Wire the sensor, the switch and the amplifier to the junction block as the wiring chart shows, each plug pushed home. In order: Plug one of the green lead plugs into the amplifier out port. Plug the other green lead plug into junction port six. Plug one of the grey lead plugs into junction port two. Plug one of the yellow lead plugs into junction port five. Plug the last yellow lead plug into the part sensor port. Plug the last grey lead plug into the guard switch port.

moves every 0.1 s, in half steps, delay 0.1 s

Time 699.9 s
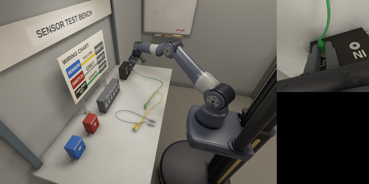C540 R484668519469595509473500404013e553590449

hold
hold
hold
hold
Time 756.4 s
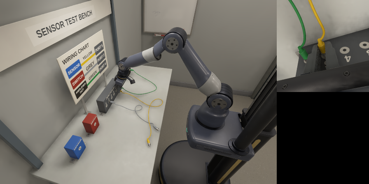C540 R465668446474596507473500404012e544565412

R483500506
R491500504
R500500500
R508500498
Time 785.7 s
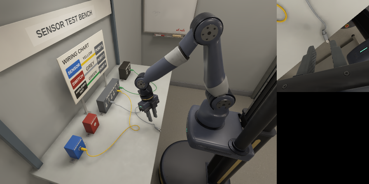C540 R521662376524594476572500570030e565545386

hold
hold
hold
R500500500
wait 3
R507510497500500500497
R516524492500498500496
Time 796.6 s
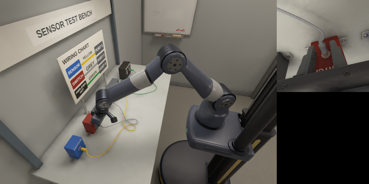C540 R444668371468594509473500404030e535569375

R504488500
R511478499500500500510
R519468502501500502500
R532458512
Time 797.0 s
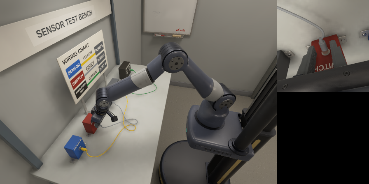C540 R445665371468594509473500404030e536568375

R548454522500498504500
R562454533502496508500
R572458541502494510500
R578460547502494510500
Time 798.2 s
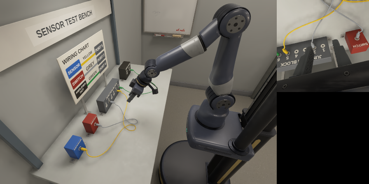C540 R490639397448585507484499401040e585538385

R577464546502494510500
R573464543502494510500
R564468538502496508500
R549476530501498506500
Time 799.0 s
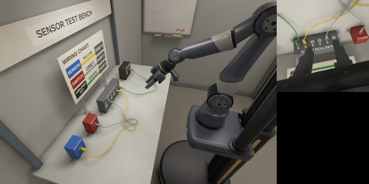C540 R513628411438579506490500400040e615536379

hold
R501500502
hold
hold
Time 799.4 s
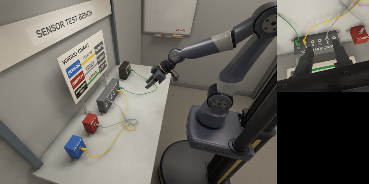C540 R513628411439579506490500401040e615536379

hold
hold
hold
hold
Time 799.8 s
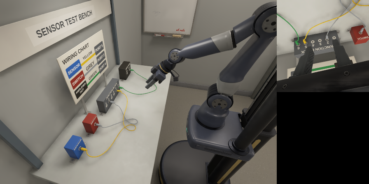C540 R513628411439579506490500401040e615536379

done
